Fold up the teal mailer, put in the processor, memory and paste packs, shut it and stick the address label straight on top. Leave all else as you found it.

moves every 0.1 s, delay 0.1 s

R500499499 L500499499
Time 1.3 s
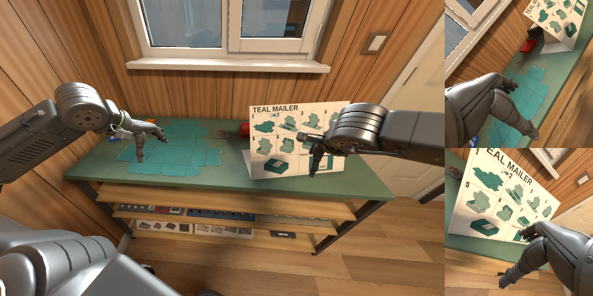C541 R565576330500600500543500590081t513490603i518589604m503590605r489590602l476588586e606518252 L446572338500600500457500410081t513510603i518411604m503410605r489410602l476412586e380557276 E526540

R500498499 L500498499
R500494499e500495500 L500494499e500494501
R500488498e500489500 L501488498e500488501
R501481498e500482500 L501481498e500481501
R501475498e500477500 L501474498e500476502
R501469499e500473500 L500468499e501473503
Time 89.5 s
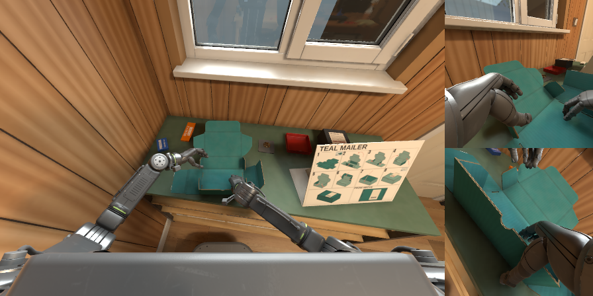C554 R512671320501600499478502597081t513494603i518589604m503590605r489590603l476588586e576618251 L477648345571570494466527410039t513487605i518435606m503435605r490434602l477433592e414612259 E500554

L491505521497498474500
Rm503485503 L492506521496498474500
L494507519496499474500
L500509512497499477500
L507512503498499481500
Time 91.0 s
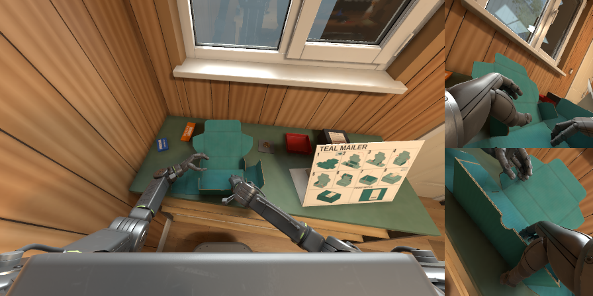C554 R512671320501600498478502597081t513494603i518589604m503590605r489590603l476588586e575618251 L479654344597523493485534407039t513487605i518435606m503435605r490434602l479430591e433617263 E500554

L502499476
Rm503485503 L502501476l497505501
L502504476
L502506478499500499500l496505501
L502509483503500500500e500502486
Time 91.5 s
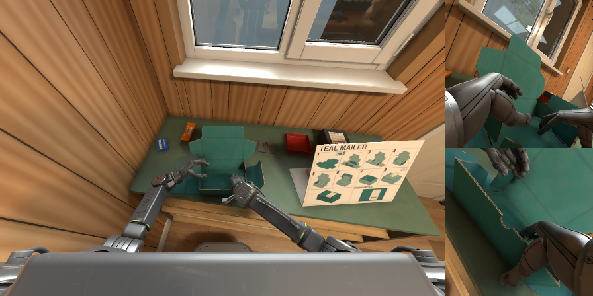C554 R512671320501600498478502597081t513494603i518589604m503590605r489590603l476588586e575618251 L480653335597524493485534407039t513487605i518435606m503435605r490434602l479432591e431620252 E500554

L503511489508500500500l495504501e504502495
L504511495511500500500e508501503
L504511499511500500500
L504510501509500500500l496502501
L504509501506500500500
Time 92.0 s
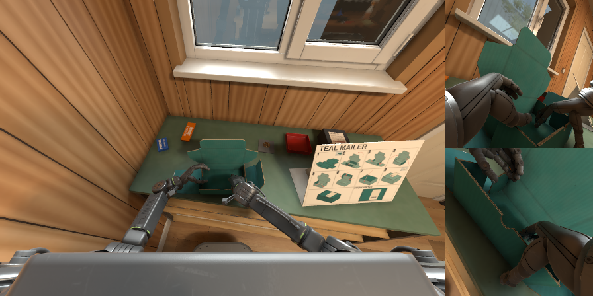C554 R512671320501600498478502597081t513494603i518589604m503591605r489590603l476588586e575618251 L481655330597525496485545412039t513487605i518435606m503435605r490434602l479433592e433621250 E500554

Rm503484503 L503508501503500500500l495502500e501499506
Rm503484504 Lt496503500l495502500e499499504
Lt494505500
Rt500497501m503484504 Ll494502500
Rt500496501m503483504 Lt493506499l493502500
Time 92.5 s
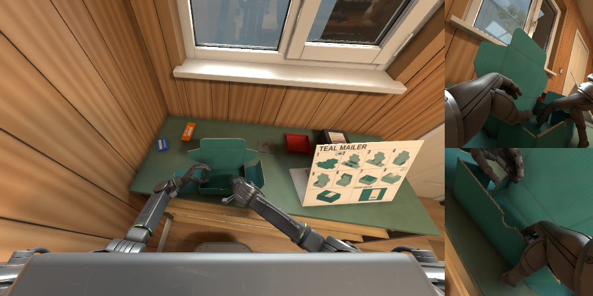C554 R512672320501600498478502597081t513494603i518589604m504590604r489590603l476588586e575618251 L482656331596527498484550415035t516483605i518435606m503435605r490434602l479433592e433621251 E500554

Rt500497500 Lt493507499l494502501
Lt492508499l494503501
Rt500499500 Lt492509499l494503501
Lt492509499l494504501
R500509495m502482504 Lt492510499l493504501
R500499494 Ll494504500
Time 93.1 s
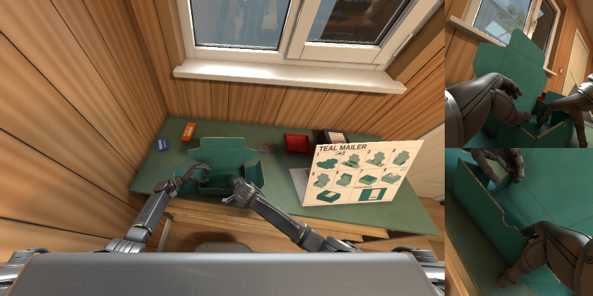C554 R512672320501600499477502597081t513489603i518589604m504591605r489590603l476588586e575618251 L482656331596527498484550415036t514483604i518435606m503435605r490434602l478432592e433621251 E500554

R500487492493499499500 Lt492510500l493504500
R500474489495499499500 Lt491510499l492504500
R501460489501499501500m500491501
R503450490509499502500m499510498 Ll491503501
R509444493514499504500m498515497e525491488 Lt490508499l492503501
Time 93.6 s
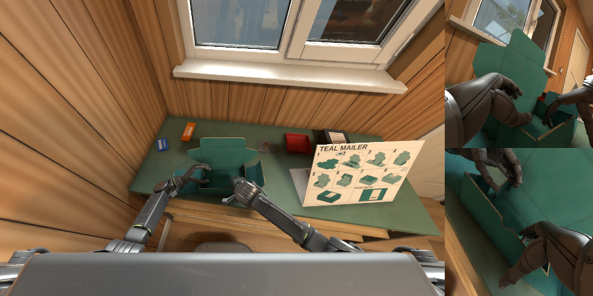C554 R512665316502600495477505597079t513489603i518589604m505574608r489590603l476588586e577618250 L482656330596527498484550415039t514486604i518435606m503435605r490434602l478434592e433620250 E500554

R519441497515499504500m498513497
R531444502513499503500 Ll492503500
R542450508509498502500
R552462514
R559475520500497500500
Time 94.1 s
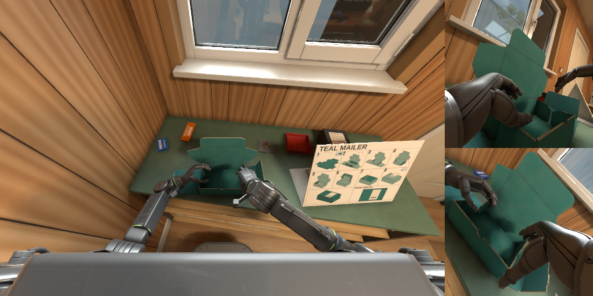C554 R521643316497599512476487596081t513489603i518589604m503589605r489590603l476588586e590612246 L482656330596527498484550415040t513487605i518435606m503435605r490434602l477433592e433621250 E500554

R562486524497496499500 Lt490507498l493503500
R563492526495496498500
R558495525495496498500 Lt490507498l494503501
R550496522496497499500 Ll495503501
R536497516497498499500
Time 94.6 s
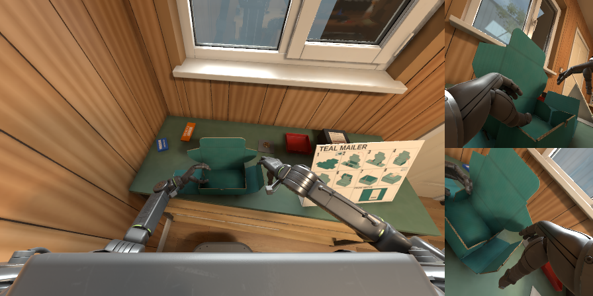C554 R546637325498600509470491595081t513489603i518589604m503589605r489590603l476588586e611593249 L482656330596527498484550415039t513486604i518435606m503435605r490434602l478434592e432620250 E500554

R521498510 Ll495503500
hold
Ll495502500
R500500501
Ll495501501
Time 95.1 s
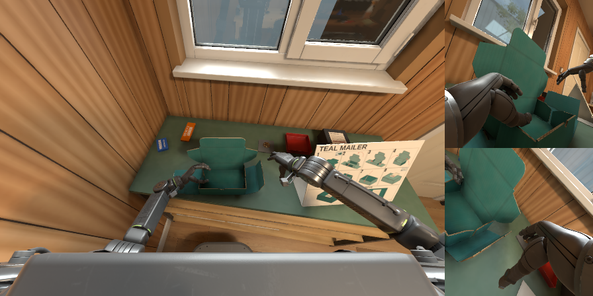C554 R554636328498600507469493595081t513489603i518589604m503589605r489590603l476588586e614589249 L482656330596527498484549415039t513486604i518435606m503435605r490434602l479434592e432621250 E500554

Lt489508499l494501501
Re505491506
Re510481513
Re513472519
Re513469521
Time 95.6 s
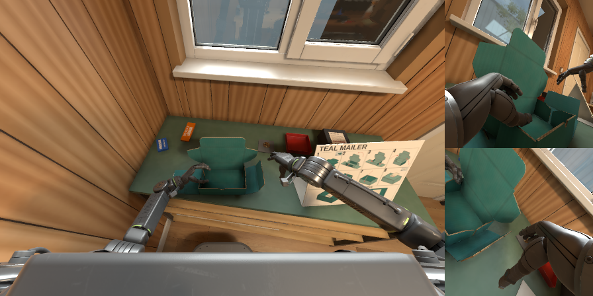C554 R554636328498600507469493595081t513489603i518589604m503589605r489590603l476588586e617585252 L482656330596527498484549414040t513487605i518435606m503435605r490434602l478432592e432621250 E500554

Re511469520 Lt489506498
Re509470519
Re507472518
Re506473518
hold
